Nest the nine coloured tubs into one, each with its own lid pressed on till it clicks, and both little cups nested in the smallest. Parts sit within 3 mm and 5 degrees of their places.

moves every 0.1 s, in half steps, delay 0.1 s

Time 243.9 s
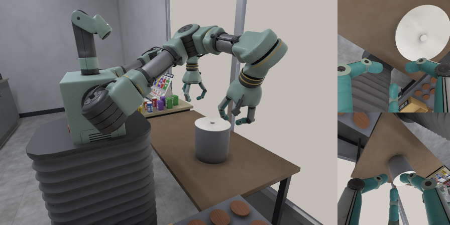C520 R553555388497586550452455575028t500478646i519511647m481511647e518495418 L529565474500600501600500500045t500531633i527485632m473485632e479514523

hold
hold
hold
hold
hold
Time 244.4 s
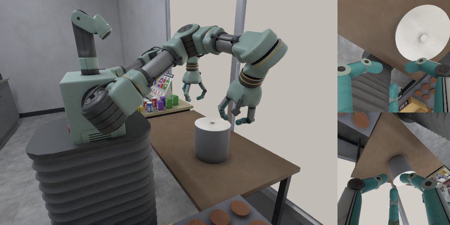C520 R553554388497586550452455575028t500478646i519511647m481511647e518495418 L529565474500600501600500500045t500531633i527485632m473485632e479514523

done
